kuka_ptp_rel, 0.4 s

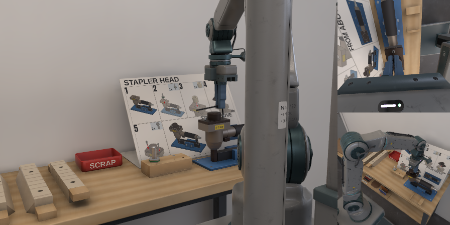R joints 36 13 13 103 -4 65 -109, 469 -191 186, -1 0 -100, -100 5 1, 3. Torso joints 416. Camera -392 457 355, 87 -47 -18, -48 -88 -3

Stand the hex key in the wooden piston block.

PTP_REL {A1 -3.57, A2 -0.92, A3 -2.61, A4 -2.16, A5 0.63, A6 3.20, A7 22.96}
GRIP(0.0)
